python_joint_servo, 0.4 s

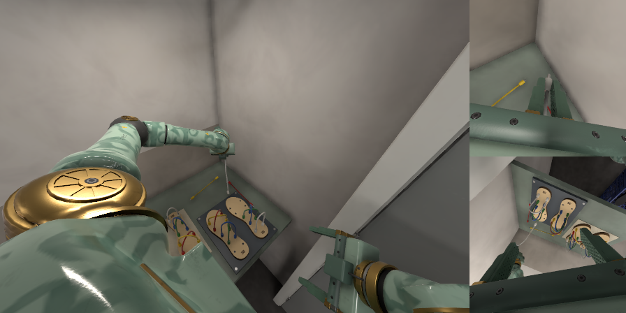R joints 75 32 -90 134 71 -68 7, 310 37 305, 18 63 -76, -83 -32 -46, 100. L joints 65 73 -86 91 58 -65 -78, 497 551 205, 46 40 -80, 70 -72 4, 11. Torso joints 461. Base. Head 46 39. Camera 91 62 706, 54 56 -63, 72 -70 0
right.servo_j([1.313, 0.554, -1.573, 2.336, 1.239, -1.189, 0.120])
right.gripper.move(0.100)
left.servo_j([1.127, 1.270, -1.496, 1.592, 1.017, -1.127, -1.355])
left.gripper.move(0.011)
torso.move(0.461)
base.move(0.000, 0.000, 0.000)
head.move(0.799, 0.682)

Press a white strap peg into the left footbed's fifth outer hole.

right.servo_j([1.311, 0.553, -1.574, 2.336, 1.236, -1.189, 0.121])
left.servo_j([1.312, 1.266, -1.412, 1.768, 1.622, -1.696, -0.839])
left.gripper.move(0.000)
